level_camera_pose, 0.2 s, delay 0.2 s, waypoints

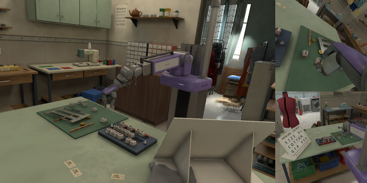R -152 417 1124, -1 100 1, -93 -1 -36, 3, tips 15 30 122, 16 64 123, 7 33 76, -8 29 69, -17 31 61. Base. Camera 518, 2 27 96, 100 -8 0
R462604531499600501407499464003t500500500i500500500m500500500r500500500l500500500 B500500500

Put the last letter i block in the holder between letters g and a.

R482604508500600500423500437000t500507498i501494499r500500499l501500500 B499500500
